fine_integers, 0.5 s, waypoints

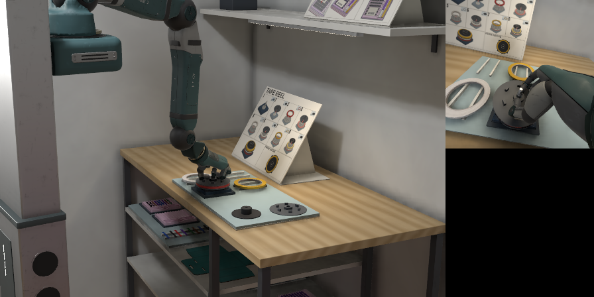R 541 144 50, 18 47 -86, 93 -37 -1, 11, tips 18 29 106, 18 64 108, 7 46 62. Camera -561 -1610 675, 53 81 -24, 84 -54 0
54127,14427,5046,-22909,-15569,-6160,1062,1808,2937,10622,1755,6445,10757,670,4553,6226

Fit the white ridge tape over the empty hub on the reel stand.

54128,14423,8546,-22878,-15751,-6099,1720,1762,2506,10621,1652,6853,10775,670,4453,6726
